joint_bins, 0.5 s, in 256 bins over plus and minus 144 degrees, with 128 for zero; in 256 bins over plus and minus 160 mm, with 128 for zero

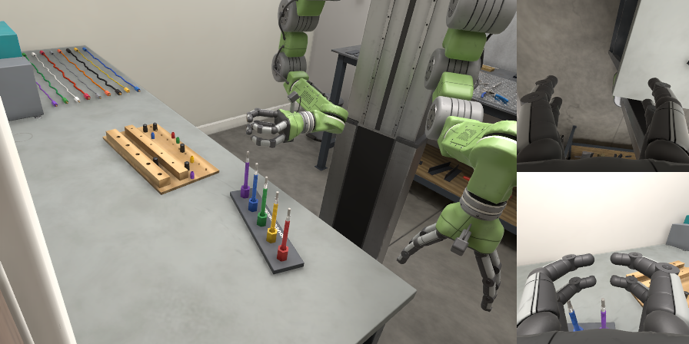R joints -62 -46 27 106 56 109 -32, 379 -173 232, 88 -47 -2, -47 -88 0, 20, tips 18 -18 130, 18 18 130, -18 18 131, -18 -18 131. L joints 26 -16 72 55 122 145 -173, 452 376 177, 0 0 -100, 0 -100 0, 126, tips 18 74 147, 18 -74 147, -18 -74 147, -18 74 147. Torso joints 840. Base. Camera 1054 394 670, -67 -51 -54, -65 76 8

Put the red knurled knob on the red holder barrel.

130 129 135 132 135 138 112 40 128 128 128 128 128 128 128 128 128 128 128 128 128 128 128 128 128 128 128 255 128 128 128 128 128 128 128 128 128 128 128 128 128 128 128 128
